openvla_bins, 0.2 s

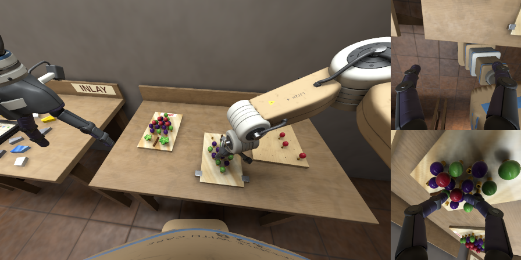R 122 86 574, 0 26 97, -70 69 -19, 29, tips 0 -23 146, 0 22 147. L -272 27 294, 0 67 75, 100 0 0, 126, tips 0 75 146, 0 -74 147. Base. Camera 558, 0 -66 -75

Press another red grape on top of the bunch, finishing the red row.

128 127 127 128 128 128 60 128 128 128 128 128 128 128 128 128 128 128 128 255 128 128 128 128 128 128 128 128 128
